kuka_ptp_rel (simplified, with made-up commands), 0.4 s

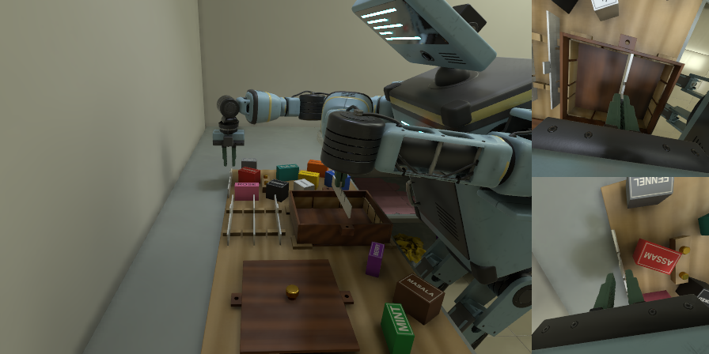R joints 107 36 -79 53 80 -93 -74, 645 -366 97, 0 -2 -100, -100 0 0, 19. L joints 119 0 -89 110 95 -87 21, 307 -83 141, 1 -3 -100, -100 0 -1, 3. Torso joints 435. Base. Camera 559 754 511, -4 -92 -39, -100 4 2

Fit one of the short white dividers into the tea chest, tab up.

L: PTP_REL {A1 -0.08, A2 -1.32, A3 -0.02, A4 3.52, A5 -0.31, A6 0.40, A7 4.83}
L: GRIP(0.0)
